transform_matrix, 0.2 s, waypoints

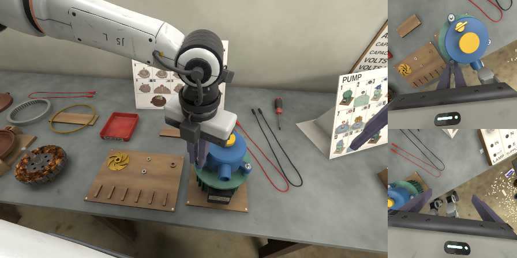R 380 -280 308, 0 0 -100, -50 -86 0, 128. L 375 72 188, 0 0 -100, -24 -97 0, 12. Base. Head 15 48. Camera 146 20 561, 65 17 -74, 26 -97 0
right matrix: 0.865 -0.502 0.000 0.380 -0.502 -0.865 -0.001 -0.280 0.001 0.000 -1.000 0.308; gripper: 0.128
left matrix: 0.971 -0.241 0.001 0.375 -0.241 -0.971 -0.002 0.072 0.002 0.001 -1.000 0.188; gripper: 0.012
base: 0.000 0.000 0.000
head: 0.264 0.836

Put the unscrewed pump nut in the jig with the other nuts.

left matrix: 0.979 -0.203 0.001 0.374 -0.203 -0.979 -0.001 0.071 0.002 0.001 -1.000 0.188; gripper: 0.000
head: 0.266 0.835
